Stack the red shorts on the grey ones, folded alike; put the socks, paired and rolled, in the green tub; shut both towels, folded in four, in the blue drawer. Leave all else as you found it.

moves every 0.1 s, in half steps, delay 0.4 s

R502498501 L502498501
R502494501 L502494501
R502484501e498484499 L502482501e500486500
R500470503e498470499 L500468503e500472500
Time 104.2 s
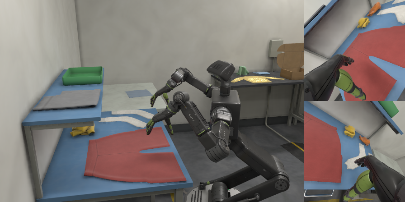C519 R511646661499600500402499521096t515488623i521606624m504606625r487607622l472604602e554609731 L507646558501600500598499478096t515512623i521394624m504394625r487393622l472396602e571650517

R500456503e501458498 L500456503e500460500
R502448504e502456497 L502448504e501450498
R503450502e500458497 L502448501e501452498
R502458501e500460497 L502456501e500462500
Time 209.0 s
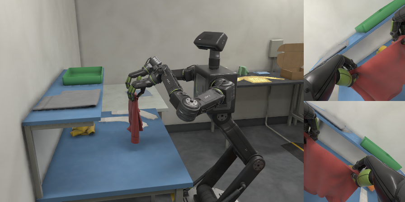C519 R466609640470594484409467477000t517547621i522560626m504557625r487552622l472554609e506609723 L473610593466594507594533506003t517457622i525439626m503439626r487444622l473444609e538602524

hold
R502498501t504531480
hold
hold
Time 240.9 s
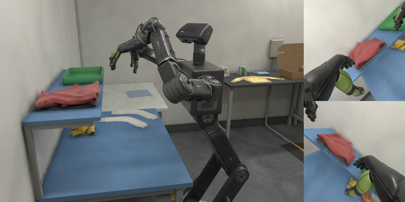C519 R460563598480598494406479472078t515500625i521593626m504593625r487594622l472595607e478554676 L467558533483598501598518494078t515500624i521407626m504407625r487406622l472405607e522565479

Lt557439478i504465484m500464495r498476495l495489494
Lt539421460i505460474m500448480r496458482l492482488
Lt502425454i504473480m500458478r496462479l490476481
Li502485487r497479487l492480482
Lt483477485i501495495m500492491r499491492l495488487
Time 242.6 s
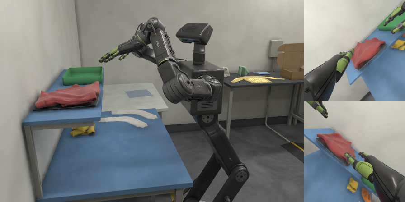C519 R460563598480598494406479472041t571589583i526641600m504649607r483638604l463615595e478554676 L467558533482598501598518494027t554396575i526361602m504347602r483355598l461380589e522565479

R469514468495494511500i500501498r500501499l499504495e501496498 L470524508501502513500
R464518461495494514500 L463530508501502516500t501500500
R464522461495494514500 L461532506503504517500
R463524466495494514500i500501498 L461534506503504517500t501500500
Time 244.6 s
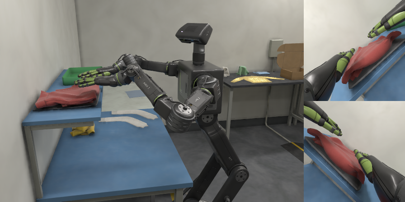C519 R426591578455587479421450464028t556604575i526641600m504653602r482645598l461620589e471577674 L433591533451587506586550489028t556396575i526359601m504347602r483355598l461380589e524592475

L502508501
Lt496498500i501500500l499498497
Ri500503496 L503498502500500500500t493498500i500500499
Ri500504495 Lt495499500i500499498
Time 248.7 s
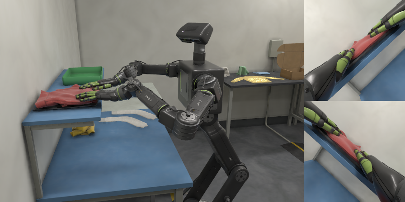C519 R427606578454586478421449465029t556604574i527643596m504653602r482645598l461621588e471586675 L433606533450586506585551489029t556396574i527356596m504347602r483355598l460379588e529599474

Rt499499501 Lt500501502i500501501
hold
Rt499500501i500498503 Lt499501501
Rt499500501
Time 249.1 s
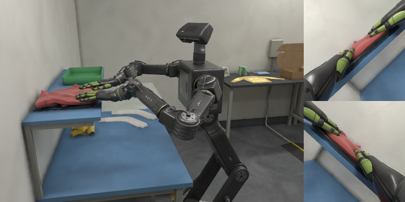C519 R426606578454586479422449464029t556604574i527643596m504653602r482645598l461621588e471586675 L433606533450586506585551489029t556396574i527356596m504347602r483355598l461379588e529599474

R502506501l500499500 L499504502
R502508501i500499501 L499506502
Rt499500501i500499500
Ri500500499l499504495 L502504501t499500502
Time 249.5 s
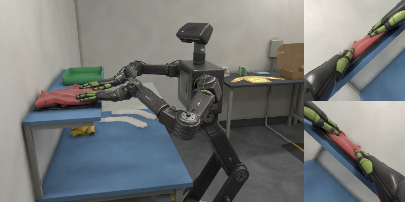C519 R426606578454586479422449464030t556603574i527644597m504653602r482645598l461621588e471586675 L433606533450586506585551489029t556396574i527357597m504347602r483355598l461379588e529599474

Lt498500502
Ri500500499l499505494 Lt499500502i500500501
Ri500500499l499503496
Ri500500499
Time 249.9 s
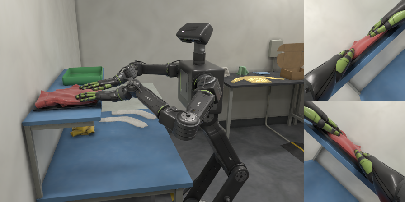C519 R426606578453586479422449464029t555604574i527643598m504653601r482645598l461619591e471586675 L433607533449586506585551489030t556397574i527357597m504347602r483355598l461379588e529599474

Ri500500498l500499500 Li500502502
R500508503i500500498 Lt500501501
Ri500501496l500499500 Li500502502
Ri500502495l499503496 Lt499500501
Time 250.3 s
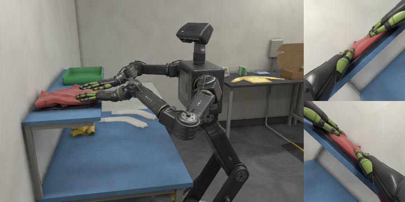C519 R427606578453586479422449464029t555604574i527643598m504653602r482645598l460621587e471586675 L433606533449586506585551489030t556396575i527355596m504347602r483355598l461379588e529599474

Ri500503493l499504495
Ri500501497m501500501l499505494
Ri500499500l500504494 Li499501502
Rt500500501i500497505l500503496 Lt501501501
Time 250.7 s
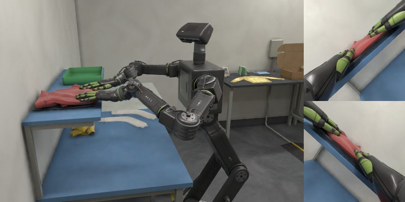C519 R426606578453586479422449464030t555604574i527644596m504653601r482645598l461619590e471586675 L433607533449586506585551489029t556396574i527356597m504347602r483355598l461379588e529599474

R500506503i500497505l500499500
Ri500498505 Li500501501
Rt500499501i499497505l500499500
Ri500499503m501499501l499503495 Lt499501501
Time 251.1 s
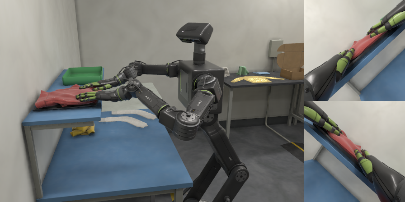C519 R427606578454586479422449464030t555604574i527645592m504654601r482645598l460622587e471586675 L433607533449586506585551489030t556396574i527356596m504347602r483355598l461379588e529599474

Rl499504494
Ri500499502m501499501l499505493 Li500500499
Ri500499501m500499501l499503495 Lt499500501
Rl500502497 Li501500498
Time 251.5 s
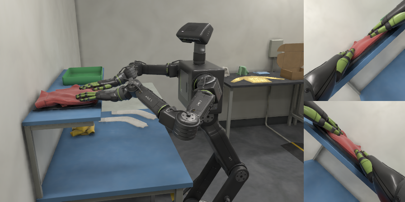C519 R427606578454586479422449464029t555604574i527644596m504654601r482645598l461619590e471586675 L433606533449586506585551489030t556396574i526356597m504347602r483355598l461379588e529599474

R500508503t500499502i499500500l500499500 Li501500498
Ri499498502m500499501 Li501500498
R502508504i499497503l500499500 Li501499496
Rl499503495 Li500498495
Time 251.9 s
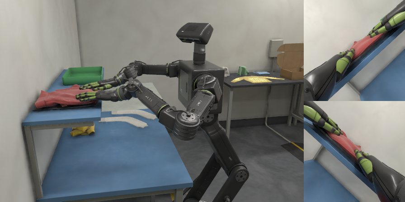C519 R426606578453586479422449464030t555604574i527644596m505654602r482645598l460622587e471586675 L433606533449586506585551489030t556397574i526356597m504347602r483355598l461379588e529599474

R500508503l499504494 Li500498495
Rl499505493 Li500500498
Rt499499502l500503495 Li500502503
Rt498499502l500499500 Ll499498497
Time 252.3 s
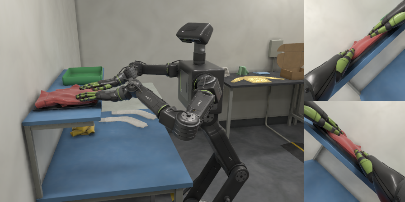C519 R427606578453586479422449464029t555604574i527644597m504653602r482645598l461619590e471587675 L433607533449586506585551489030t556396574i527355595m504347602r483355598l461379588e529599474

Rl500499500 Lt498500501i500502504
Rt497500502m500498502l500499500 Li499502504
Rt497500502l499503495
R502496504t496500502l499504494 L502490501
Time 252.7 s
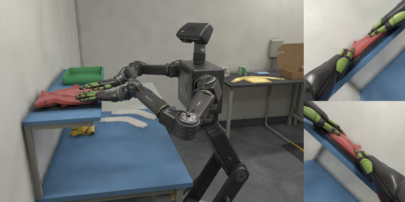C519 R426606578453586478422449464029t555604574i527644597m504653602r482645598l460622587e471587675 L433607533450586506585551489030t556396574i527355593m504347601r483355598l461379587e529599474

R502462504m500499501l499505493 L503458502
R505434504i500498502l500503496 L505432504500500497500
R514428505501502496500t500501500i501500500m500501499l500499500e500450493 L512424504499500494500t499500501
R526436512504504491500t503501499i501501499 L524430505499498492500t501500500i500499499
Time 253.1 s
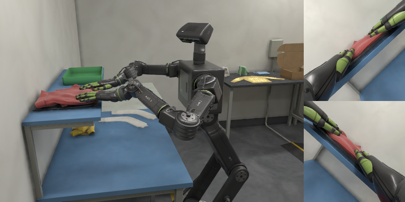C519 R427606578453586479422449464029t554604574i526643597m504653602r482645598l461620589e471587675 L433607533450586506585551489029t555396574i527356596m504347601r483355598l460379588e529599474

R541442522505506486500t504500498i500502498 L539438508498498489500t501500499e486458505
R555448530505506486500l499504495 L551444512498498486500t501500499e492456501
R565456537506506485500 L558450512497496483500
R567462541507506483500 L562454513498496482500
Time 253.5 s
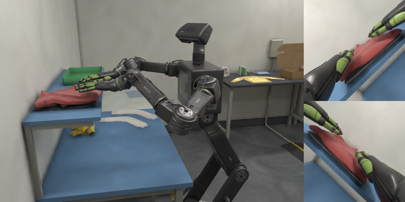C519 R428594579456588480420452464028t552604576i527642598m504652603r482645598l461620589e471580674 L435594533453588506587548489029t554396575i526357598m504347601r483355598l460379588e526594474

R562462540506506485500 L561450512498496482500
R558468539506506485500 L561454512497496480500
R557470541506508485500 L559456513498498479500
R558472542504508484500 L562458513500498480500
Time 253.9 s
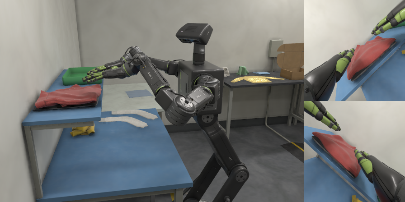C519 R441584586465593486414463466029t555604574i526643597m504653602r482645598l460621588e473570676 L446583535463593503592538491030t555396574i526356597m504347601r483355598l460379588e524585475

R560474543504506484500l500499500e521460522 L565458512498496482500e495456514
R551480539505504486500e527456527 L558464512497498483500e501452508
R530488524503504492500l500502497e517474514 L533480509
Re503494502
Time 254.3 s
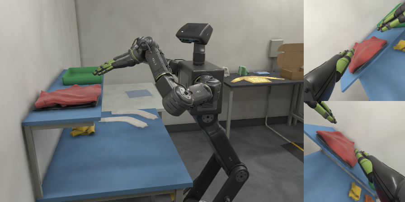C519 R454578594475596492408474470029t555604574i526643597m504653602r482645598l460621588e475564678 L459573537477597502597523493030t555396574i526356597m504347601r483355598l460379587e521576477

R498500499501500498500
hold
hold
Ll500499499
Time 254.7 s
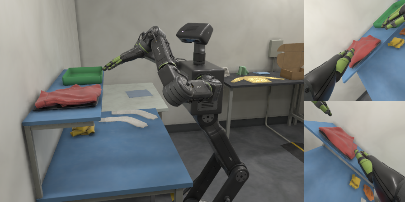C519 R463575601482598495406482472029t555604574i526643597m504653602r482645598l461619590e480556683 L469567539485599500599515494030t555396574i526356597m504347601r483355598l460379587e521568478

Lt507505503i500503504m500501502
Lt522527517i498513514m500510510r501504504
Lt518557535i496527522m500525518r502513512l503505505
Lt490583546i495529521m500532519r504525519l507511511
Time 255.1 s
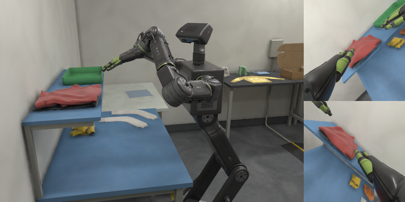C519 R462575601483598495406483472029t555604574i526643597m504653602r482645598l461620588e480556682 L469568538486599500599514494030t555396574i526356597m504347601r483355598l460379587e521568479

Lt443592535i496526515m500532514r504530519l509512512
Lt447565517i498515507m500521507l509512510
Lt460537501m500514503r501515506
Ll503505503
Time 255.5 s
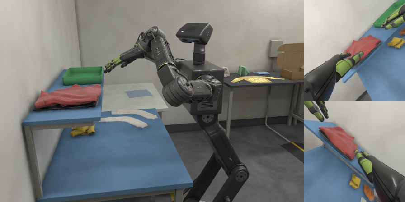C519 R462575601483598495406482472029t555604574i526643597m504653602r482645598l461621588e480556682 L469568539485599500599515494047t576431598i524374614m504363615r484363605l462380589e521568479

Rl499503497 Lt492505498m500504500
Rt508495503i500497504m500499501 Ll501501501
Rt522473517i498487513m500490509r501496504l500502498 Ll501502501
Rt518443535i496475521m500474518r502487512l503496505 Ll500501501
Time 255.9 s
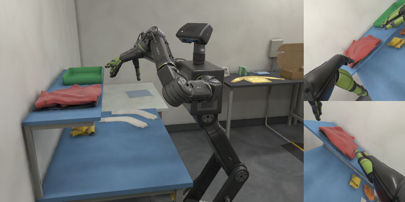C519 R462575601483598495406482472029t555604574i526643597m504653602r482645598l461621588e480556682 L469568539485599500599515494096t523507625i521396625m504390625r487390621l471394601e521568479

Rt489417546i495467523m500469519r504478517l506491510 Ll500499500
Rt444408534m500469513r504473517l510484515
Rt447436518i498485508m500479507l508488510
Rt460464501m500485503r502483507
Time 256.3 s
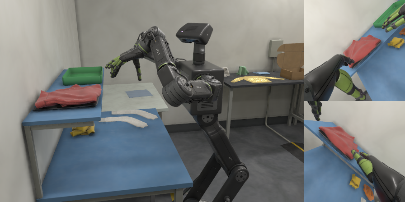C519 R462575601483598495406482472035t569591582i525636605m504648607r483643600l460623585e480556682 L469568539485599500599515494096t515512623i521398625m504394625r487393622l473397603e521568479

Rt485486497l502496503
Rt492494498
Rr500498501
Rl501499501 B498495499
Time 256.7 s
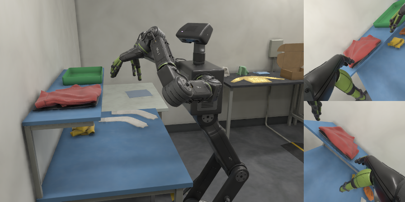C519 R462575601483598495406482472094t532501626i521607624m504614624r487616618l469609599e480556682 L469568539485599500599515494096t515512623i521398625m504394625r487393622l472397603e521568479

B495485497
B491474495
L506494516498500499500 B487464493
B484455491
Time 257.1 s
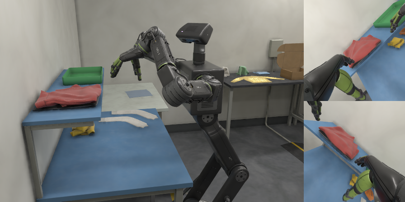C519 R462575601483598495406482472096t515488623i521606624m504606626r488607621l471605602e480556682 L469568539485599501599515494096t515512623i521398625m504394625r487393622l472397603e521568479

B481447490
B480443490
B479441489
B479442489
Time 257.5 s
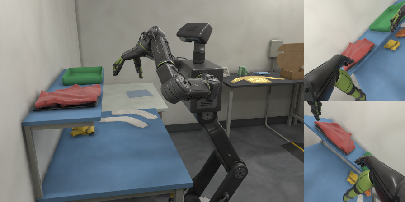C519 R464575615483598496405482474096t515488623i521606624m504606626r488607622l472605602e483557695 L470568553486599501599514492096t515512623i521397625m504394625r487393622l472397603e521567490

B480444489
B482449490
B484455491
B487464493
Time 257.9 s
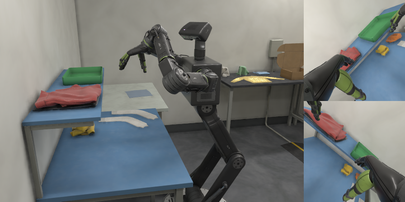C519 R470575646483598496404482477096t515488623i521606624m504606626r488607622l472605602e491556723 L474568583486599501598514489096t515512623i521397625m504394625r487393622l472397603e523568517

L500500493 B490474495
B495485497
hold
hold
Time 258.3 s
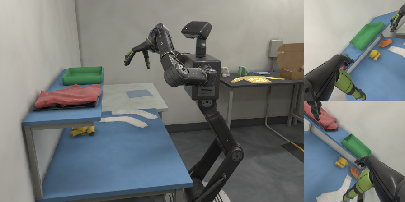C519 R476575672483598496404482479096t515488623i521606624m504606626r488607622l472605602e499556748 L478567609486599501598514486096t515512623i521397625m504394625r487393622l472397603e525568542

hold
hold
hold
hold
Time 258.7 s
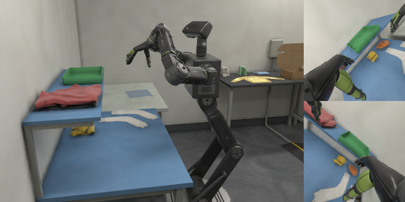C519 R477575677483598496404482480096t515488623i521606624m504606626r488607622l472605602e502556756 L479568615486599501598514485096t515512623i521397625m504394625r487393622l472397603e526568550

hold
hold
hold
hold
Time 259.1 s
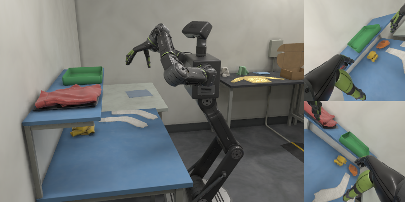C519 R477575677483598497404482480096t515488623i521606624m504606626r488607622l472605602e502556757 L479568614486599502598514485096t515512623i521397625m504394625r487393622l472397603e526568550

hold
R490526520t500501501i500499501m500499500r500499500l500499501 L512532521500506500500t500499501i500499500m500501500r500501500l499500500
R476556540500500497500i500497501m499500500r500497500l500498501 L520570541500512500500t500498501i501500500m500502500r500503500
R469570547501502496500t500506502i500494502m500499500 L520584551498514499500
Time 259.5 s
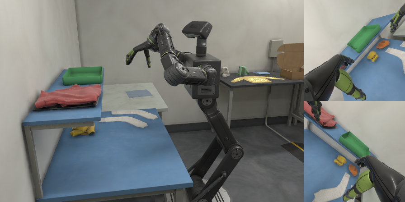C519 R477575677483598497404482480096t515488623i521606624m504606626r488607622l472605602e502556757 L479568614486599502598514485096t515512623i521397625m504394625r487393622l472397603e526568550

R469568547t500503501i500498501m500497500r500497500l500499501 L517580552500514497500t500497501i500502500m500503500r500503500l500501500
R470566545500500497500t500512503i500497501 L517578552500514497500t500492502i499505501m500503500
R471564543500500497500t500501500i500502499m500496500r500498500l500501500 L519576553500514500500t500497501i500502500m500503500r500502500
R471562543502500497500t500509502i500498501m500498500 L519574553500514500500t500489502i500506501m500504500
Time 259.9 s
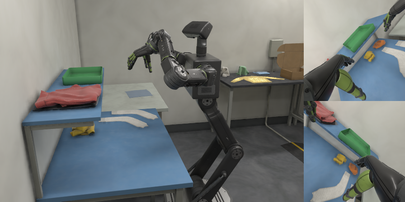C519 R474583682484599497403484480096t515489623i521603625m504606626r488605622l472602604e503561761 L481578619486599502597514480096t515511623i521396625m504395625r487395622l472398604e526571549

R468562544t500497499i500501499m500497500r500498500l500498501 L517574554500512497500t500501500i501500500m500501500r500502500l499498499
R468562544500502497500t500505501i500501500e528532533 L515570558500512497500t500495501i500503501m500501500
R470562545500502497500t500517501i500494501m500494500r500497500l500499500 L514568559501514498500t500503499i500499500r500503500l499499500
R470558545500502497500t500500499i500499500m500499500 L516566561501514498500t500493501i499505501m500503500r500502500e471536533
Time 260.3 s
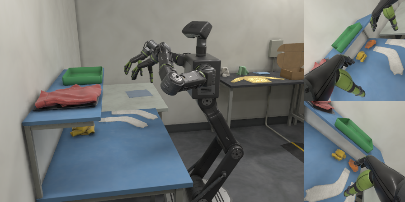C519 R466598691486599497403486481089t515496625i521599626m504602625r488602622l472602604e507573771 L485595631488599503594513469092t515506625i521400625m504398625r487398622l473402606e522579551

R468558544t500509501i500493501m500497500r500497500 L516564561500514500500t500501499i500501499r500503500l500499500e470534538
R468558544501500498500t500489498i500502499m499500500l499502499 L513560564498514499500t500490501i500504500m500504500e467534543
R467554545502502497500t500503500i500499500m500496500r500498500l499501500 L514558567500514497500t500502499i500499499r500503500l500502501
R468552548t500493498i500502499m500499500 L510554571500514497500t500491501i500504501m500504500
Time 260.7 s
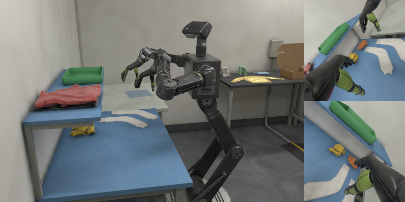C519 R459612701489599498402489481076t515506627i521596627m504598625r488600622l473597606e513581778 L488611644490599504591511460087t515503625i521402626m504400625r487400622l472402606e516588557

R468552548500502497500t500506500i500498500m500497500r500497500 L511554574500514497500t500504498i500500499m500502500r500502500l500501501
R467548550t500496499i500500499m500499500 L511552577498514499500t500492500i500505500m500503500
R465548549501502498500t500507500i500498500m500497500r500497500l500499501 L511550580498514499500t500504499i500500499m500501500r500502500l500502501
R466550547501502498500t501520499i500491501m500493500 L511548580500514497500t500493500i500504500m500504500r500502500
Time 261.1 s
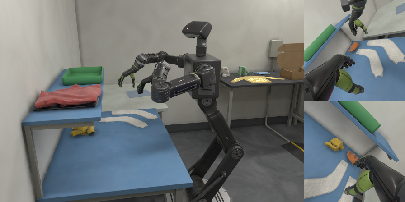C519 R451625711491600499402491482077t515503626i521595626m504596625r488597622l472596607e518586783 L491625658492600504586509450079t515498626i521405626m504404625r487403622l472403606e508595567

R467550545501502498500t500501500i501500500m500499500r500498500l500497501 L510548579500514497500t500504499i500499500m500501500r500503500l500502501e485524568
R468550544501502498500t500508500i500494500m500496500 L507550576498514499500t500497500i500502500m500501500e489524566
R470552542501502498500t499488499i500501499m500501500r500497500l500499500 L507552576498514499500t500503499i501500500r500503500l500502501e494528567
R470556538500502497500t500492499m500499500 L507556572500514497500i500501500m500501500e498528560
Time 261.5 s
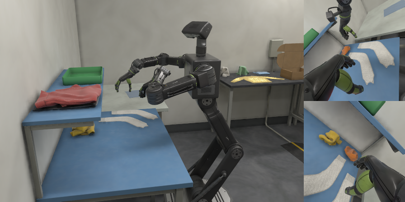C519 R443636722494600499402494483074t515505625i521594626m504594625r488594622l472595607e522590785 L493637676495600503581506441073t515496625i521408625m504407625r488405622l472405607e502603583

R473556535t500493499i500501499m500499500r500497500l500501500 L507558569501512498500m499500500r500503500l500502501
R475560531501500498500 L505560565500510500500t500494500i499504500m500503500
R475564528t500501500i500498500m500497500r500497500l499501500 L504564562500508500500t500498500i500503500m500504500r500503500l501502501
R477566525t500508500i500497500 L504568560502508501500t500489500i500504500m500503500e524554552
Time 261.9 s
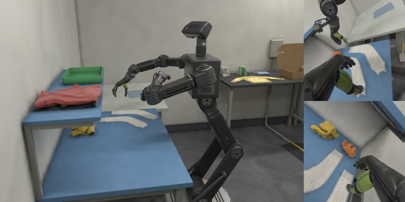C519 R436649732496600499401496485065t515510625i521589626m504590625r488592622l473589609e522593785 L494649694497600502574503433071t515495625i521410626m504408625r488408622l472407608e500609598

R481564523t500501500i500499500m500500499e483520483 L503564554502508501500t500501500i501500500m500502500e529556545
R489538512m500499500 L502540531i500499500
R498508503m500501500 Li500499500
Rm500499500
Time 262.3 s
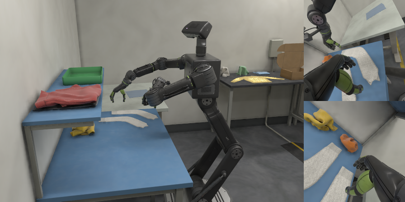C519 R429663739498600499401498485068t515505624i521589625m504588625r488589622l472590609e520598783 L495663708498600501568502427066t515493624i521413626m504411625r488411622l472409609e501615611

hold
L501498498
hold
R501498498
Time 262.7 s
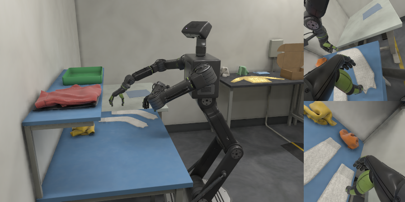C519 R427670742497600499401497485066t515507624i521588625m504588625r488588622l472590609e518601781 L495670714498600502566503425066t515493624i521413626m504412625r488412622l473410609e505623618

R501498496
hold
hold
hold
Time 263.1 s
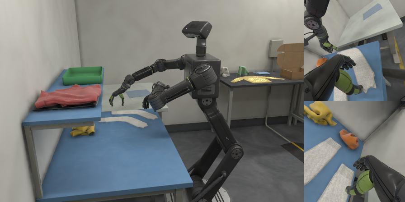C519 R427670742497600499401497485066t515506624i521588625m504587625r488588622l472590609e518601781 L495670714498600502566503425066t515493624i521413626m504412625r488412622l473410609e505623618

R504514495 L499510504e510516507
R504530491 L495524511e519532514
R504538488 L493528513e520528517
R503536490 L493528513500500500500
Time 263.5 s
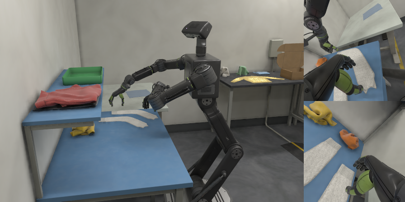C519 R427670742497600499401497485066t515506624i521588625m504587625r488588622l472590609e518601780 L495670714498600502567503425066t515493624i521413626m504412625r488412622l473410609e505623618

R503526492 L492528511
R504518498501500498500 L495528511
R503512500 L498522506500500500500
R502510497 L502516501
